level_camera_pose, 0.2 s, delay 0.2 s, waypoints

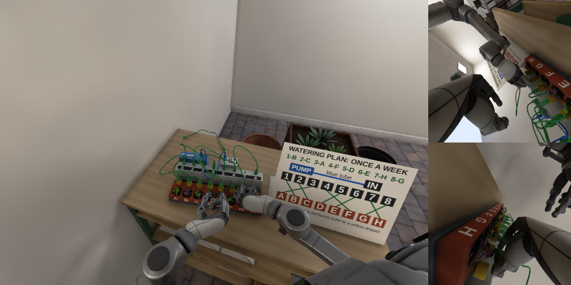R 122 627 412, -12 34 93, -99 -6 -11, 3, tips 17 37 122, 19 63 123, 7 49 68, -11 46 60. L 4 512 308, 7 7 99, -100 6 6, 14, tips 15 -29 134, 16 -72 136, 7 -46 80, -11 -44 71. Base. Head -19 42. Camera 714, 0 67 74, 100 0 0
R531657353488534593401494489003t500500500i500500500m500500500r500500500 L501628327507507599400506506014t500500500i500500500m500500500r500500500 B500500500 E500500

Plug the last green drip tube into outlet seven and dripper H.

R530645344475527593403495476013t499494500i499508501m500498512r500497511 Lt500500501m500500499 E501500
